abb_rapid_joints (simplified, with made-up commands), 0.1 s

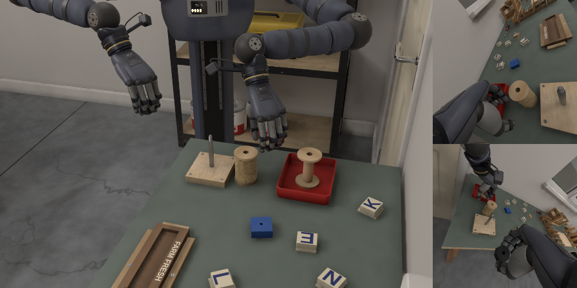R joints 102 54 -104 111 -95 48 -162, 530 -151 166, 0 0 -100, 73 69 0, 29, tips 15 24 124, 21 69 125, 3 68 124, -12 65 122, -27 67 109. L joints 72 32 -80 102 38 -91 85, 582 119 84, 0 0 -100, -95 -31 0, 39, tips 15 -21 124, 21 -74 126, 4 -75 125, -12 -76 122, -27 -78 109. Torso joints 652. Base. Camera 1523 25 683, -84 -1 -54, 1 100 -4
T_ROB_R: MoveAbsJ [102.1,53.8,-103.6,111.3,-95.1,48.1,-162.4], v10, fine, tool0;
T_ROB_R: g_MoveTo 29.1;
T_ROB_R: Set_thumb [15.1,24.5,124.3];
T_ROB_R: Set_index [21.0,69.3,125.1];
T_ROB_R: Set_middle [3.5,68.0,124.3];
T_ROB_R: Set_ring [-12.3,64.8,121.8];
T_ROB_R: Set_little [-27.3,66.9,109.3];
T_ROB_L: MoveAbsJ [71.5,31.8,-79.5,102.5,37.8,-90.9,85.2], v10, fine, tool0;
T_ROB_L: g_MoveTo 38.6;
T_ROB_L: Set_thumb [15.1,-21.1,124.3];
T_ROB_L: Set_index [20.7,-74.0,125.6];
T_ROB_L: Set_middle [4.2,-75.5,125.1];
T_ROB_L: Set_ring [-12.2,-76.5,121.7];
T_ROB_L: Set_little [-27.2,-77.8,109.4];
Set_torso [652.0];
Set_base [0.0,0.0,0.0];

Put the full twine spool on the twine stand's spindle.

T_ROB_R: g_MoveTo 14.5;
T_ROB_R: Set_thumb [16.1,36.2,121.1];
T_ROB_R: Set_index [20.3,59.8,122.9];
T_ROB_R: Set_middle [3.7,66.3,123.7];
T_ROB_R: Set_little [-27.2,67.0,109.3];
T_ROB_L: g_MoveTo 42.5;
T_ROB_L: Set_thumb [15.1,-17.8,124.1];
T_ROB_L: Set_index [20.7,-75.0,126.1];
T_ROB_L: Set_middle [4.2,-75.4,124.8];
T_ROB_L: Set_ring [-12.2,-76.3,121.7];
T_ROB_L: Set_little [-27.2,-78.4,109.3];
Set_base [0.1,0.0,0.0];
